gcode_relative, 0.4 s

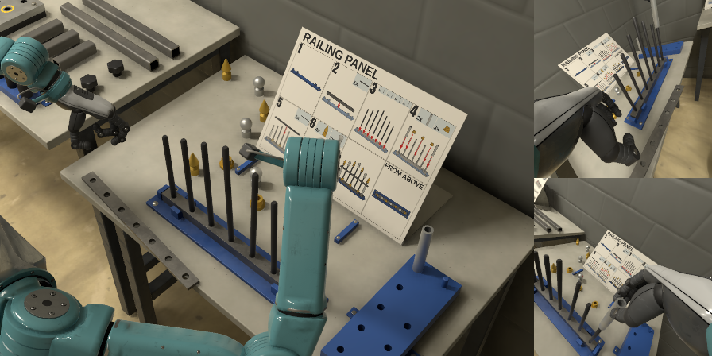R 536 -302 321, -3 27 -96, 98 20 2, 11, tips 16 32 124, 25 57 126, 6 60 125. L 456 148 171, -15 -21 -97, -82 58 0, 23, tips 17 -20 106, 16 -74 108, 6 -43 74. Base. Camera -44 -760 1117, 51 47 -73, 67 -74 0

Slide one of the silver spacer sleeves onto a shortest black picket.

T1 G91 G1 X-0.1 Y0.0 Z-9.8 A0.0 B0.0 C0.0 S0.3
T2 G91 G1 X0.0 Y0.0 Z0.0 A0.0 B0.0 C0.0 S23.3
